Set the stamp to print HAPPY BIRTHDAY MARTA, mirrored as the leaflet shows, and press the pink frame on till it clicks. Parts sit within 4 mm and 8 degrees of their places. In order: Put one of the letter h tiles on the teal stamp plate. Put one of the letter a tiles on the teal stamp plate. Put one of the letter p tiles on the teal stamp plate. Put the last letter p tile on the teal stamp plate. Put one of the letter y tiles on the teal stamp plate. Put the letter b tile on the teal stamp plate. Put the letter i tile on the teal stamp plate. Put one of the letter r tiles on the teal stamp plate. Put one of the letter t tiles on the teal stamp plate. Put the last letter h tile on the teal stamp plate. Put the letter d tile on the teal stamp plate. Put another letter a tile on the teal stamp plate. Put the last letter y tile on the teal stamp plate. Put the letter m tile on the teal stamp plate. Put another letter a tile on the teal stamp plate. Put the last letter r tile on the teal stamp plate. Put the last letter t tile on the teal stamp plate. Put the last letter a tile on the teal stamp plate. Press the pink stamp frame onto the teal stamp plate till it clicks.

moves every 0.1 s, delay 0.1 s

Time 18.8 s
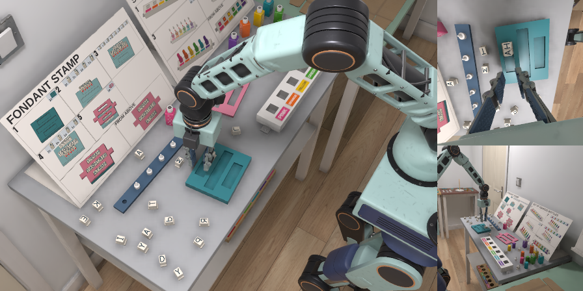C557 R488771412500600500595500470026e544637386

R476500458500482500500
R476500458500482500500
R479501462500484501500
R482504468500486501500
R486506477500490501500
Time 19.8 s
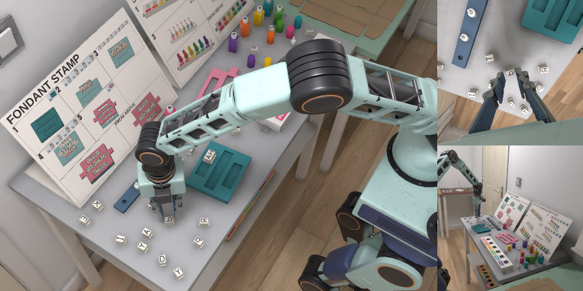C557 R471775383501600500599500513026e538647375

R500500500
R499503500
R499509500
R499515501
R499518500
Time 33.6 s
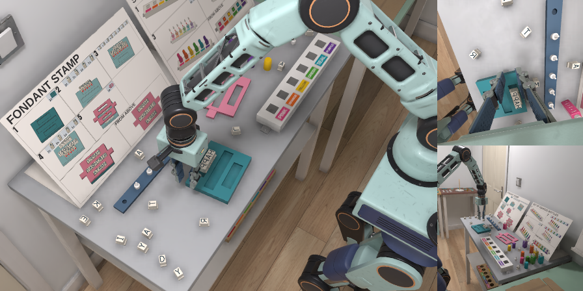C557 R480771399500600499411501545026e543640409

R472500456500501501500
R471500456500501501500
R470500455500501501500
R473501459500501500500
R477503465
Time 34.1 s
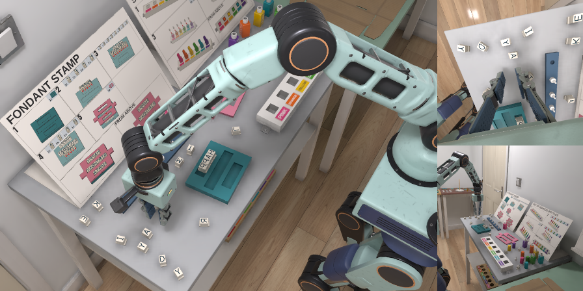C557 R464771375500600500412500547026e533650395

R482506473499501501500
R490509484
R496508494
R498504498
hold
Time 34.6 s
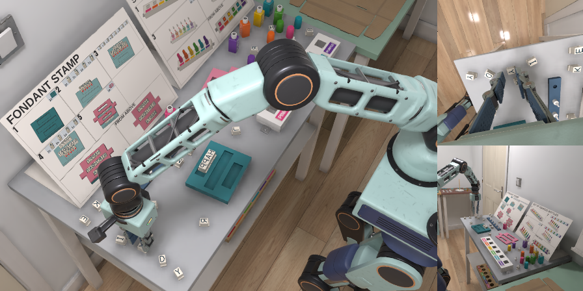C557 R456774363500600500412500548026e528660388

hold
hold
R499506500
R499513499
R499517499
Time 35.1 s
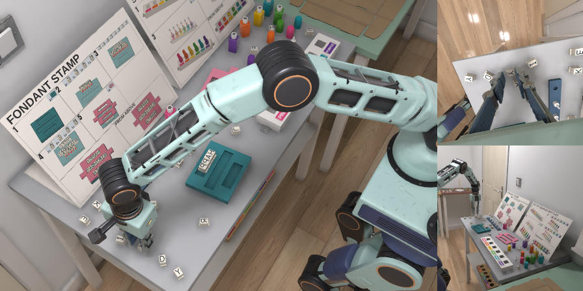C557 R456776362500600499412500548026e528661388

R499517500
R500512501
R500506500
hold
hold
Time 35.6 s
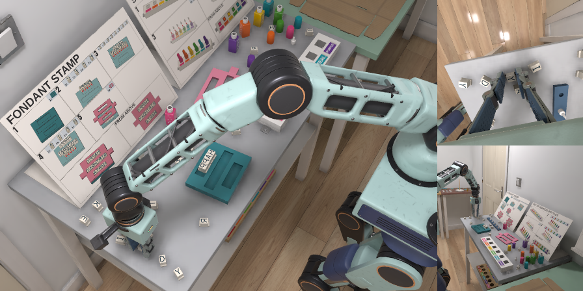C557 R456783362500600499412500548026e526665387

R500500500500499500486
hold
hold
hold
hold
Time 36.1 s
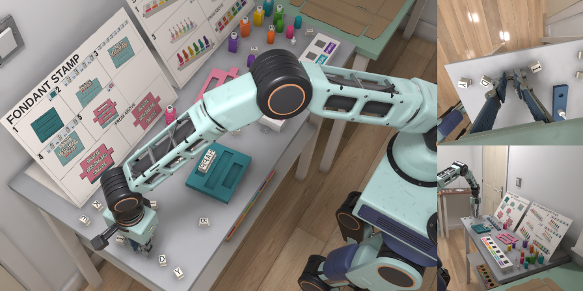C557 R456783362500600499412500547018e526665387

hold
R500495500
R500489500
R500484500
R501481502
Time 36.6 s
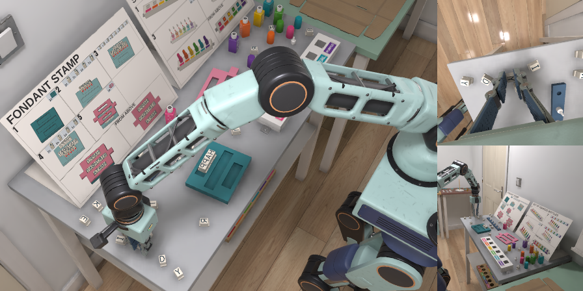C557 R456780362500600499412500547018e527664387

R506478508
R511476516
R520483530
R528493541501499499500
R531498546
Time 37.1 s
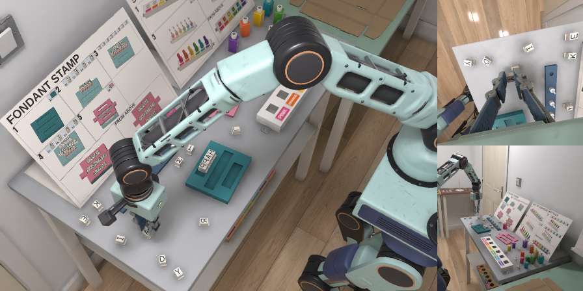C557 R462770372499600500412500547018e532652392

R532499547500499499500
R532499547500499499500
R531499547500499499500
R531500546500499499500
R529502543
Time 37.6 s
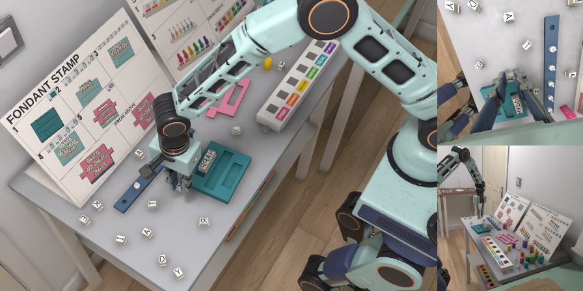C557 R480769397499600499411500545018e543639407

R523507534501499499500
R516513523
R507515512
R502514504
R500511500
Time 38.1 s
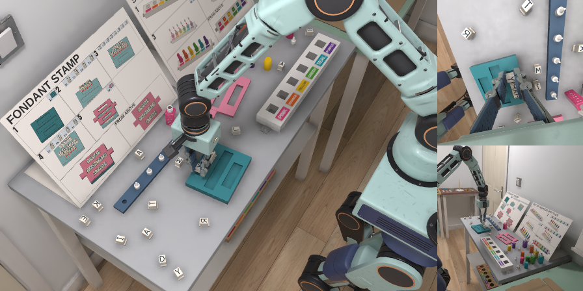C557 R489774411500600500410500544018e547637415

R499506499
R500502500
hold
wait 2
R500501501
R500503502500500501500
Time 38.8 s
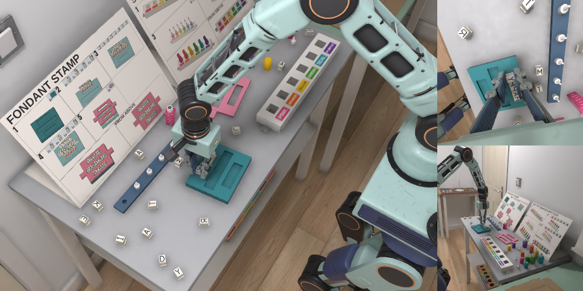C557 R489777411500600500410500544018e545639415

R500505502
R501505502
R500505501
R500506500
hold
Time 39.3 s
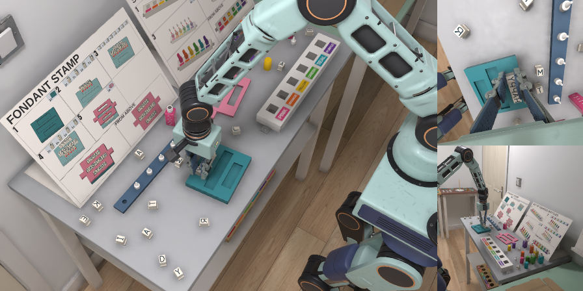C557 R489779411499600500410500544018e544640416

hold
R500502500500500500510
R500502500500500500508
hold
hold
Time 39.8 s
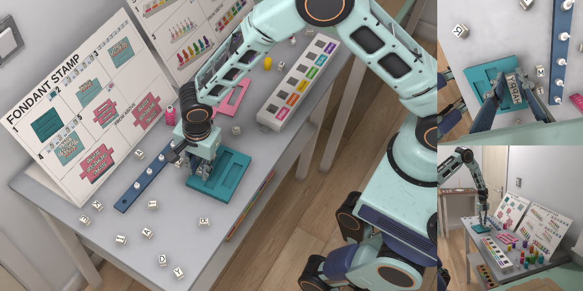C557 R489780411500600500410500544026e544640416

R500498499
R500490500
R501481502500501500500
R508479512500507500500
R516483524499514500500
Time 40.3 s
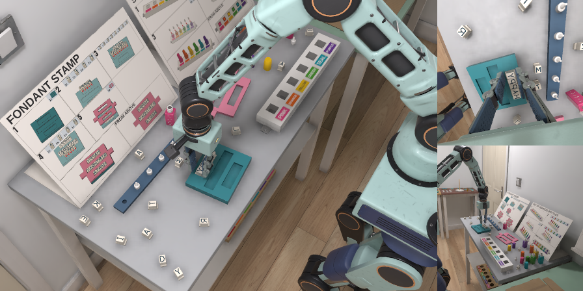C557 R489775412499600500411499546026e546638415

R524490536499521500500
R529496545500526500500
R530500547500528499500
R529500546499528499500
R529500546500528500500
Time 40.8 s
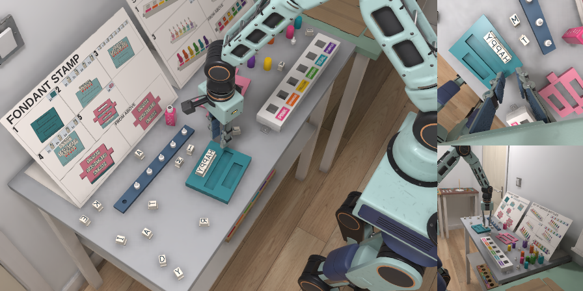C557 R505771436499600499444500583026e558631423

R531500547500528500500
R530500547500527500500
R530500547500527499500e510499512
R530500547500528499500
R529500546500528500500
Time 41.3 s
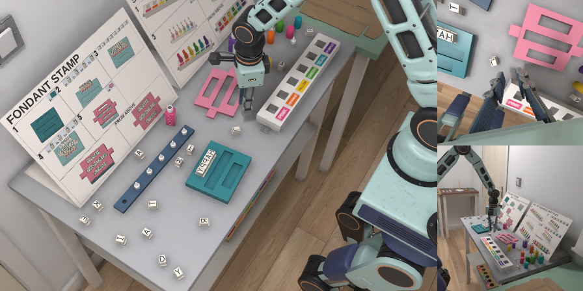C557 R522771462499600499494501600026e565630432

R530500547500527500500
R530500548500528500500
R530500547500528500500
R530500546501527499500
R531500547501528499500
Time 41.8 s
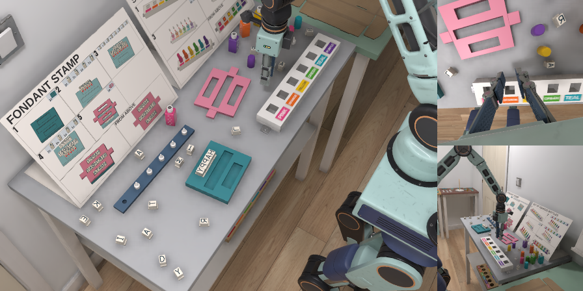C557 R537771485499600499541501591026e570631440

R529500546500527500500
R529500546500527500500
R530499548501528500500
R530500547501528500500
R530500546500528500500
